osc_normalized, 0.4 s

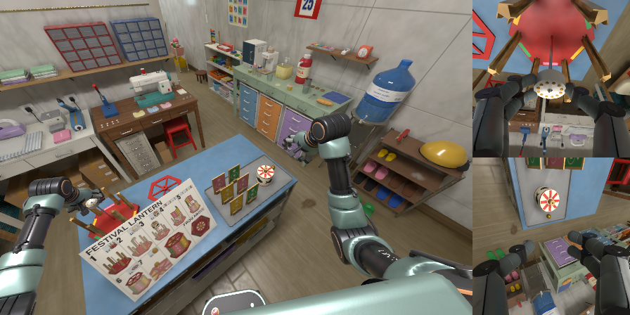R 560 -305 392, 50 0 -87, 75 50 43, 45, tips 0 -32 145, 12 30 146, -12 30 146. L 559 556 208, 32 22 -92, -57 82 -1, 36, tips 0 26 145, 12 -27 146, -12 -27 147. Base. Camera 133 -11 853, 68 -10 -73, -15 -99 0

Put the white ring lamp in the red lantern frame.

[0.000, 0.000, 0.000, 0.000, 0.000, 0.000, 0.28, 0.000, 0.000, 0.000, 0.000, 0.000, 0.000, 0.000, 0.000, 0.000, -0.003, -0.005, -0.361, 0.022, -0.029, -0.001, 0.67, 0.000, 0.000, 0.000, 0.000, 0.000, 0.000, 0.000, 0.008, -0.003, 0.000, 0.000, 0.000]
